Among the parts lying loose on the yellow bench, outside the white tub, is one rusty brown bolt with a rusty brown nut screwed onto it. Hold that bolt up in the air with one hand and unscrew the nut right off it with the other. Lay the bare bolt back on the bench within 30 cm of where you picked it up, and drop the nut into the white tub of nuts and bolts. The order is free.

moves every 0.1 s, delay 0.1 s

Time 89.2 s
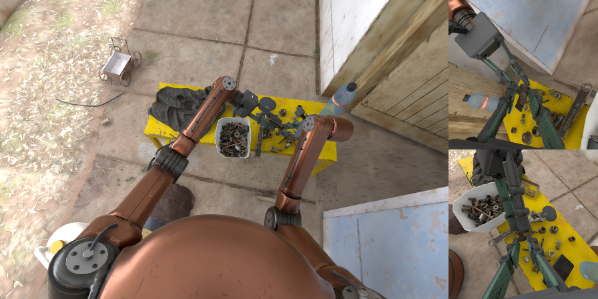C568 R565704353468585542547476585020e552694259 L554702359583543466455589505031e455672303

L500500500568536471500
L500500500568536471500
L500499500569536471500
L500499500569536471500
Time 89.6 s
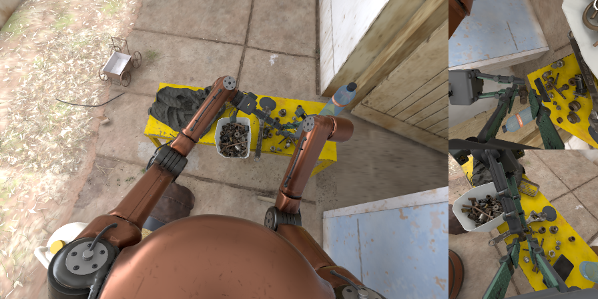C568 R565704353468585542547476585020e552694259 L554702359583543465496567574031e455671304

L500499499569536471500
L500499499569536471500
L500500499569536470500
L500500500569536470500
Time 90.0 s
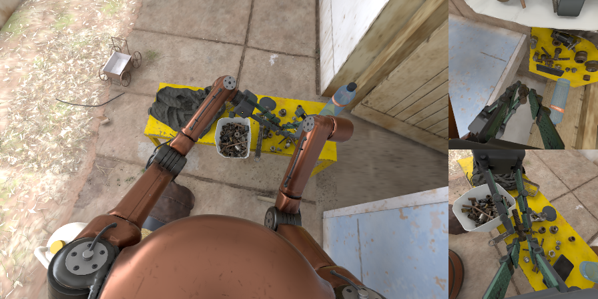C568 R565704353468585542547476585020e552694259 L554702359583544465540496591031e454671304

L500500500569536470500
L500499500569535471500
L500499500565533472500
L499499500548525480500
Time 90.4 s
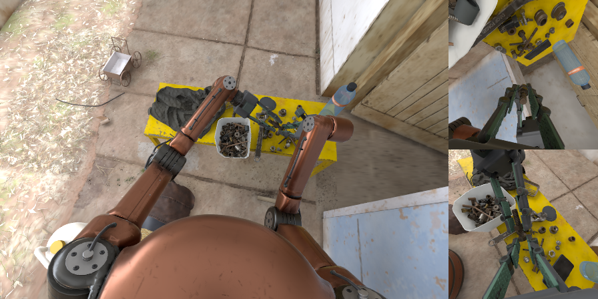C568 R565704353468585542547476585020e552694259 L554702359583543465555428543031e453670304

L499500500529515488500
hold
hold
hold
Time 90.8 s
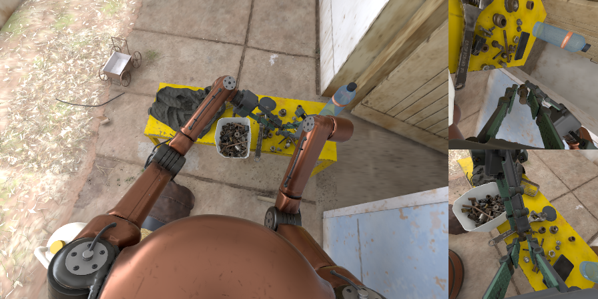C568 R565704353468585542547476585020e552694259 L554702359583543466548413506031e453670304

hold
L500499500500500500486
hold
hold
hold
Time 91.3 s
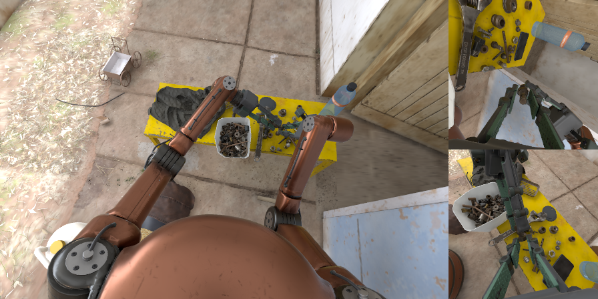C568 R565704353468585542547476585020e552694259 L554702359583543466548413506023e453670304

hold
hold
L500500499497498501500
L500500499480490508500
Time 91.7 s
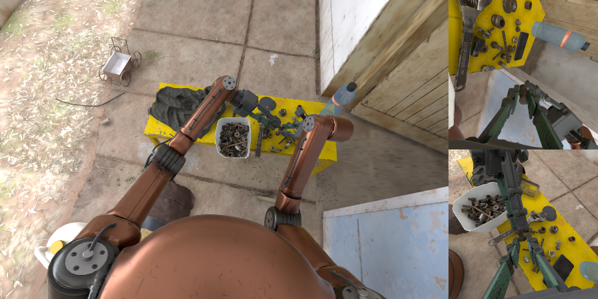C568 R565704353468585542547476585020e552694259 L554702359583543466548413506021e453670304

L500499499460479517500
L500499500443471524500e500498501
L500499500435466527500
L500499500433465528500
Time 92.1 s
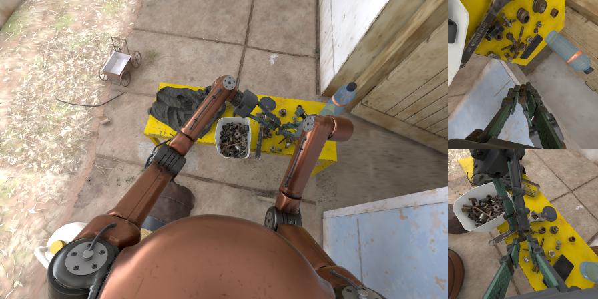C568 R565704353468585542547476585020e552694259 L554702359583543465555438556021e453670304

L500499500432464529500
L500499500431464529500
L500499500431464529500
L500499500431464529500
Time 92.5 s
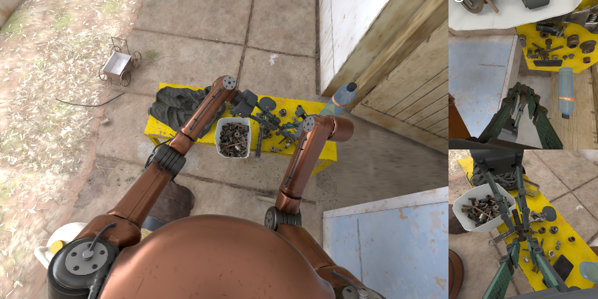C568 R565704353468585542547476585020e552694259 L554702359583543465534511594021e454670304

L500500500431464529500
L500500500431464529500
L500500500432464529500
L500499500432464529500
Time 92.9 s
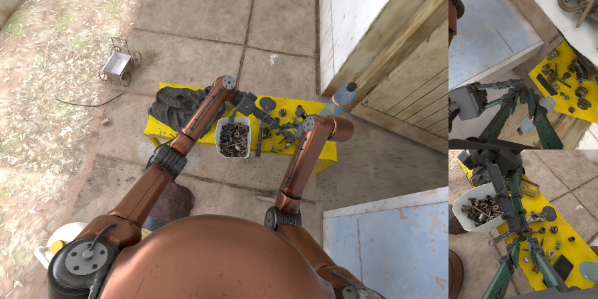C568 R565704353468585542547476585020e552694259 L554702359583543465488576564021e455671304

L500499500432464529500
L500499500431464530500
L500500500431464530500e500501498
L500500500431464530500
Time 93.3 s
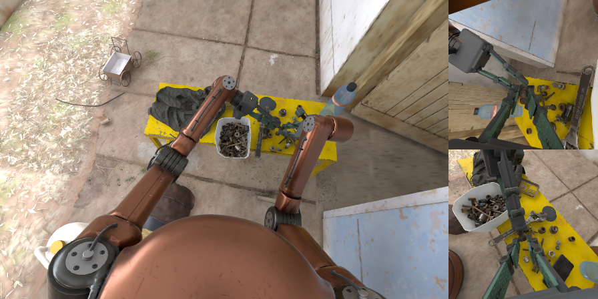C568 R565704353468585542547476585020e552694259 L553701359583543465451586489021e456671303

L500500500432463529500
L500500500432463529500
L500500500432463529500
L500499500431464529500
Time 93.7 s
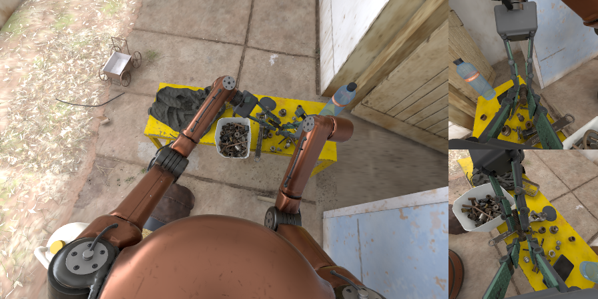C568 R565704353469585541547476585020e552694259 L553701359583543466449536422021e456672302

L500499500431464529500
L500499500431464529500
L500500500435466528500
L500500500452474521500
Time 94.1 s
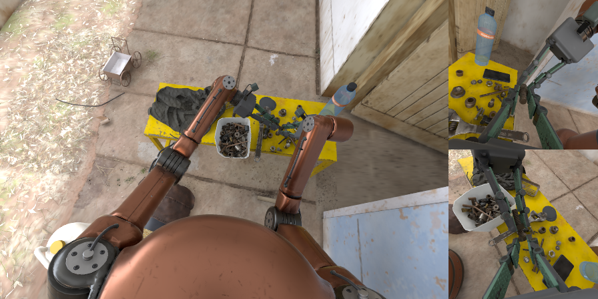C568 R565704353468585542547476585020e552694259 L553701359583543466484460410021e458672302

L500500500471485513500
hold
hold
hold
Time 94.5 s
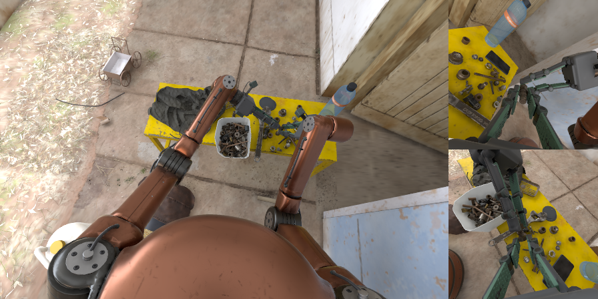C568 R565704353468585542547476585020e552694259 L553701359583543465500437422021e459672301

hold
L500500499501499500510
hold
hold
L500499500500500500500
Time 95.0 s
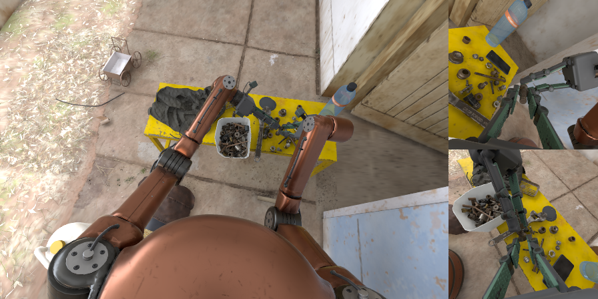C568 R565704353468585542547476585020e552694259 L553702359583544466501438422030e458673301

L500499500503502499500
L500499500520511492500
L500499500540521483500
L500499500557530476500
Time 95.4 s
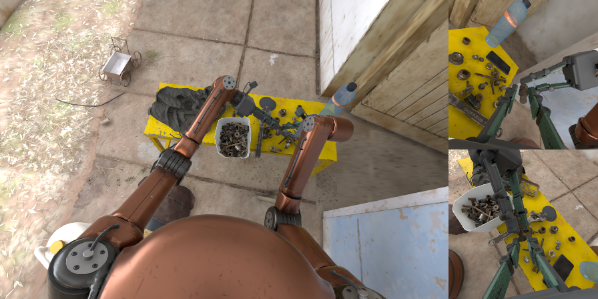C568 R565704353468585542547476585020e552694259 L553702359583544466495445417031e458672301

L500499500565534472500
L500499500567535471500
L500499500568535471500
L500499500568536471500
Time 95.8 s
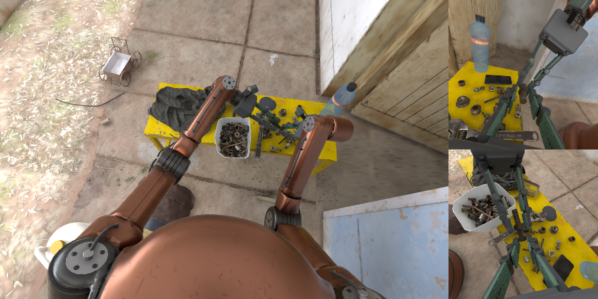C568 R565704353468585542547476585020e552694259 L554701359583543466457512411031e457672302

L499500500569536471500
L500500499569536471500
L500500499569536471500
L500500499569536471500
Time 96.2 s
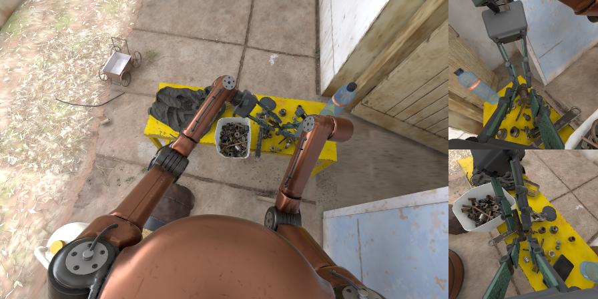C568 R565704353468585542547476585020e552694259 L553701359583543466446576464031e456672303

L500499500569536471500
L500499500569536471500
L500499500568536471500
L499500500568536471500
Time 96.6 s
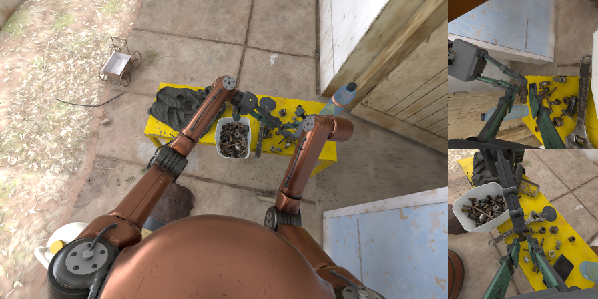C568 R565704353468585542547476585020e552694259 L554701359583543466473586544031e455671303

L499500500568536471500
L499500500569536471500
L500499499569536471500
L500499499569536470500
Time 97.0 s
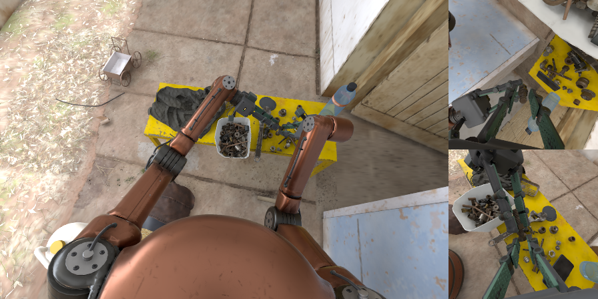C568 R565704353468585542547476585020e552694259 L553702359583543465520535592031e454671304

L500499499569536470500
L500499500569536470500
L500500500569535471500
L500499500569535471500
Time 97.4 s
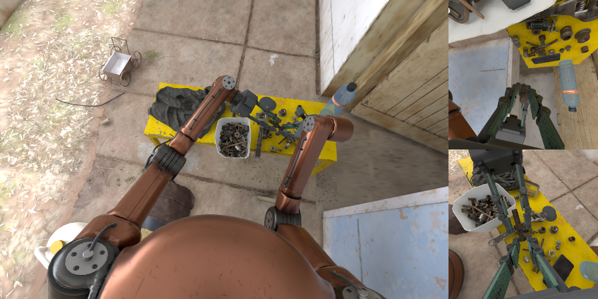C568 R565704353468585542547476585020e552694259 L553701359583543465553458574031e453670304

L500500500565533472500
L500500500549525479500
L500500500529515488500
hold
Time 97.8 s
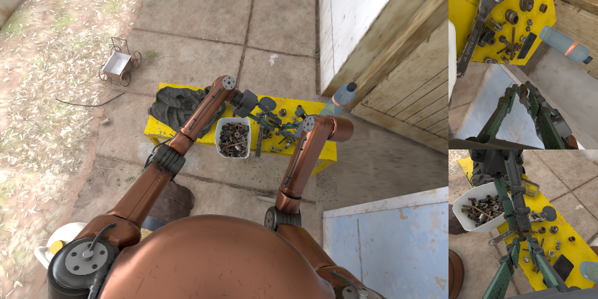C568 R565704353468585542547476585020e552694259 L553702359583543466550414513031e453670304

hold
hold
hold
L500499499500500500486
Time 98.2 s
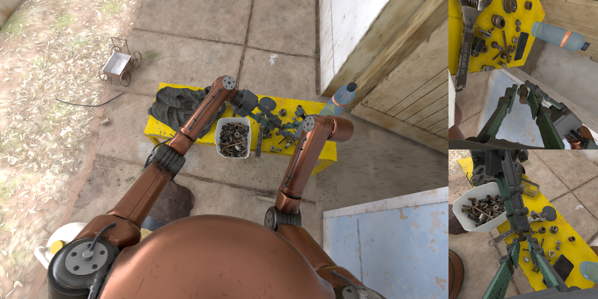C568 R565704353468585542547476585020e552694259 L553702359583543466548413506031e453670304

hold
hold
hold
hold
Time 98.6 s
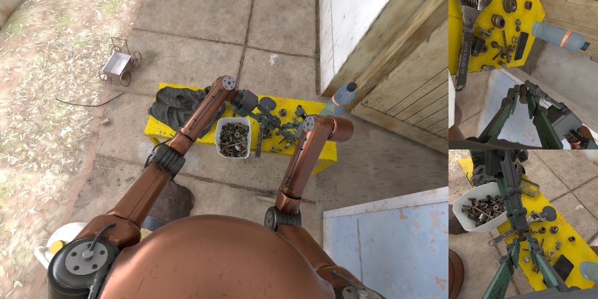C568 R565704353468585542547476585020e552694259 L553701359583543466548413506021e453670304

hold
L500500500497498501500
L500500500480490508500
L500499500460479517500e499498501
L500499500443471524500
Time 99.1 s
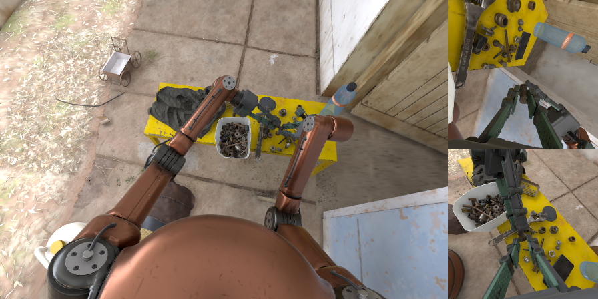C568 R565704353468585541547476585020e552694259 L553702359583543465552418523021e453670304

L500499500435466528500
L500499500433465529500
L500500500432464529500
L499499500432464529500
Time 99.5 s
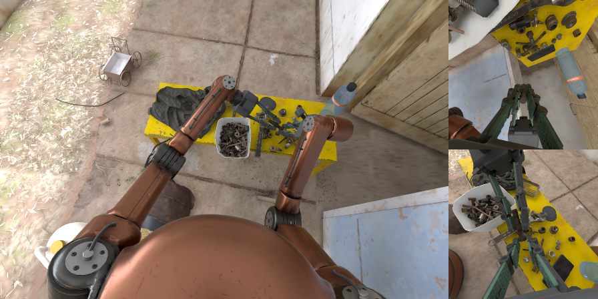C568 R565704353468585542547476585020e552694259 L553702359583543465549472582021e453670305

L499499500432464529500
L500499500431464529500
L500499500431464529500
L500500500431464529500
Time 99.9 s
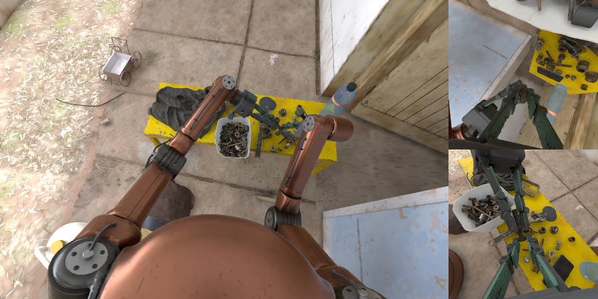C568 R565704353468585542547476585020e552694259 L553702359583543465512548587021e454670304

L500500500432464529500
L500500500432464529500
L500500500432464529500
L500499500431464530500e499502498
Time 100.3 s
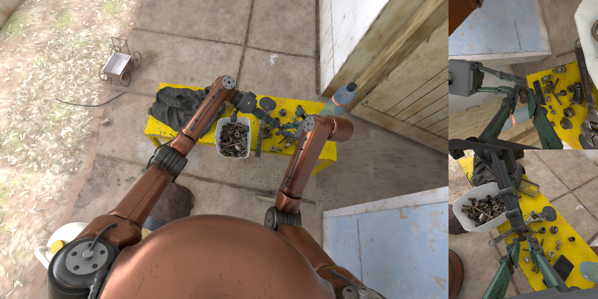C568 R565704353468585542547476585020e552694259 L553702359583543465467589530021e455671303

L499499500431464530500
L499499500431464530500
L500499500432464529500
L500499500432463529500
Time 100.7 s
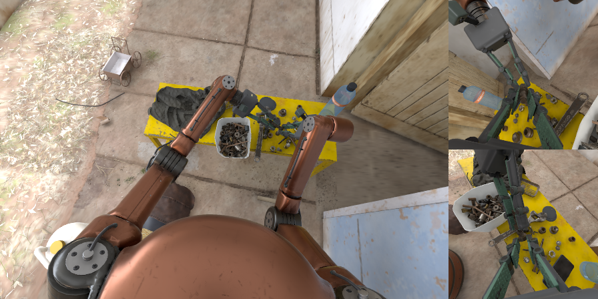C568 R565704353468585542547476585020e552694259 L553701359583543465445567451021e455671303

L500500500432463529500
L500500500431463529500
L500499500431464529500
L500499500431464529500
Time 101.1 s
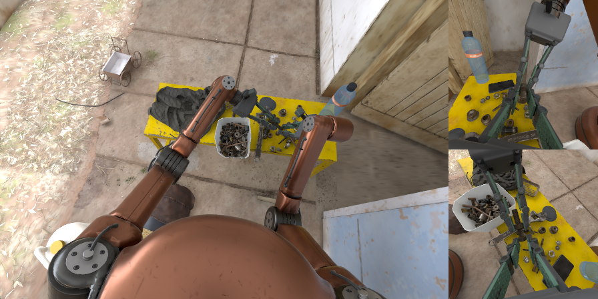C568 R565704353468585542547476585020e552694259 L553701359583543466463497407021e457672302

L500499500435466528500
L500499500452474521500
L500500500471484512500
L500500500488493505500
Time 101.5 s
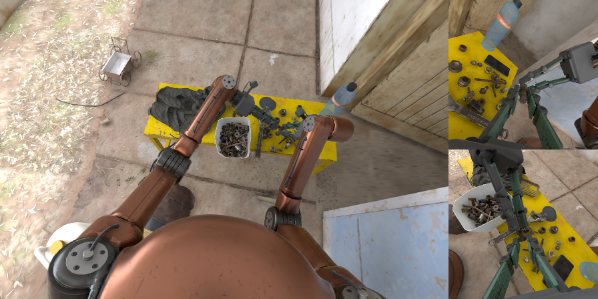C568 R565704353468585542547476585020e552694259 L553701359583543466498440420021e458672301

hold
hold
hold
L500499500500500500510
hold
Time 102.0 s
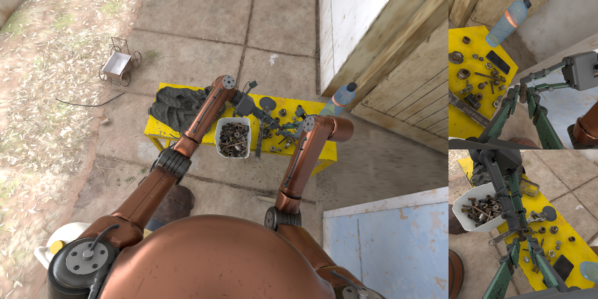C568 R565704353468585542547476585020e552694259 L553701359583543465500437422021e458672301

hold
hold
L500500499504501499500
L500500499520510492500
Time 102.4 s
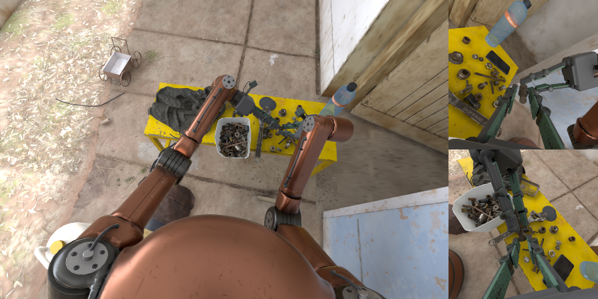C568 R565704353468585542547476585020e552694259 L553701359583543465500437422031e458672301

L500500499540520483500
L500499500557529476500
L500499500565534473500
L499499500568535472500
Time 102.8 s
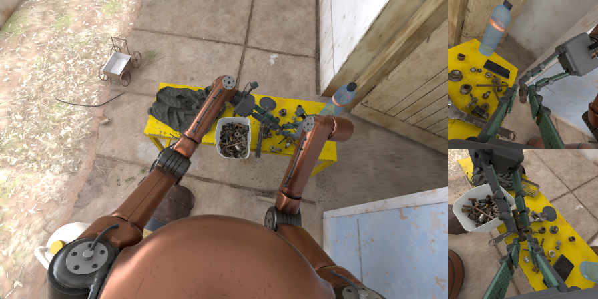C568 R565704353468585542547476585020e552694259 L553701359584543466476474407031e457672301

L499499500568536471500
L499499500568536471500
L500500500568536471500
L500500499569536471500
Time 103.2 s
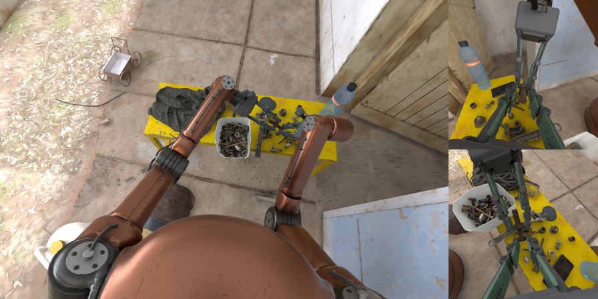C568 R565704353468585542547476585020e552694259 L553701359583543466447549431031e456672302

L500500499569536471500
L500500500569536471500
L500499500569536471500
L500499500569536471500
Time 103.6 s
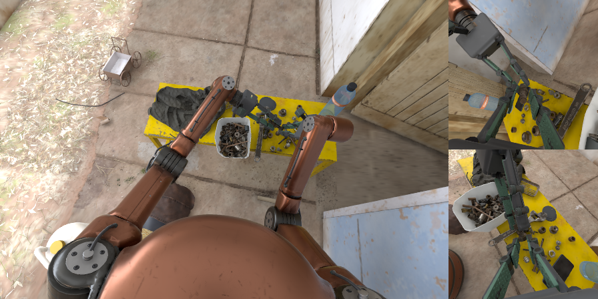C568 R565704353468585542547476585020e552694259 L553701359583543466455589504031e455671303

L500499500569536471500
L500499500569536471500
L500500500569536471500
L500500499568536471500
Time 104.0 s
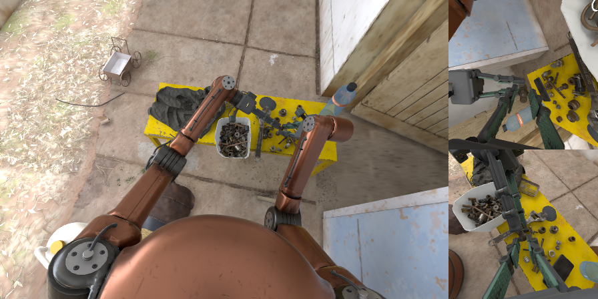C568 R565704353468585542547476585020e552694259 L553701359583543466496566575031e454671304

L500500499568536471500
L500499499568536471500
L500499500569536471500
L499499500569536471500
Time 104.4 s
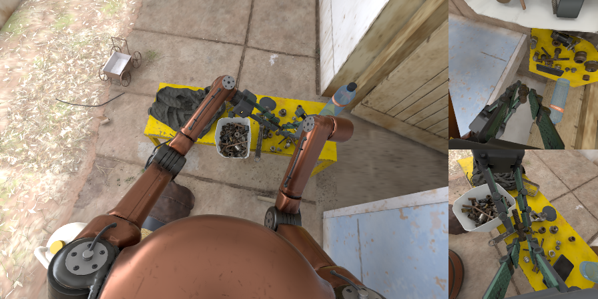C568 R565704353468585542547476585020e552694259 L553701359583543465540496592031e453670304

L500499500569536471500
L500499500569536470500
L500499500566534472500
L500500500549525479500
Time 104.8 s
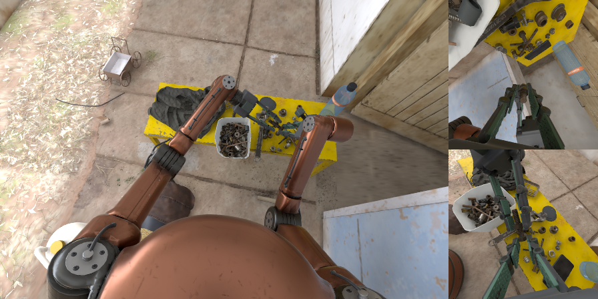C568 R565704353468585542547476585020e552694259 L553701359583543465555429543031e453670304

hold
L500500500512506495500
hold
hold
